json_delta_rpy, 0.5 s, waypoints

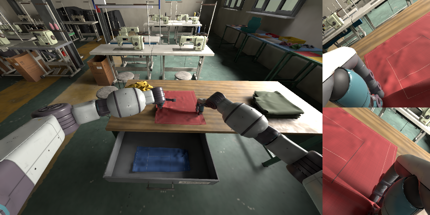R 785 -308 821, -1 0 -100, 100 0 -1, 11, tips 21 39 153, 30 70 155, 6 71 155. L 794 4 881, 10 1 -100, -100 -1 -10, 0, tips 19 -49 153, 29 -63 155, 3 -60 154. Base. Head 0 45. Camera 182 0 1472, 71 0 -71, 0 -100 0

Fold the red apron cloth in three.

{"right": {"position": {"x": -0.5, "y": 0.2, "z": -4.8}, "rotation": {"roll": -0.1, "pitch": -0.1, "yaw": 0.0}, "grip": 0.00, "thumb": {"thumb_x": -0.2, "thumb_y": 9.9, "thumb_z": 0.4}, "index": {"index_x": 0.0, "index_y": -10.1, "index_z": -0.6}, "middle": {"middle_x": 0.0, "middle_y": -10.2, "middle_z": 0.3}}, "left": {"position": {"x": 0.4, "y": -0.1, "z": -0.3}, "thumb": {"thumb_x": 7.5, "thumb_y": -37.5, "thumb_z": -17.9}, "index": {"index_x": -0.6, "index_y": 25.1, "index_z": -12.3}, "middle": {"middle_x": 3.2, "middle_y": 11.3, "middle_z": -6.4}}}
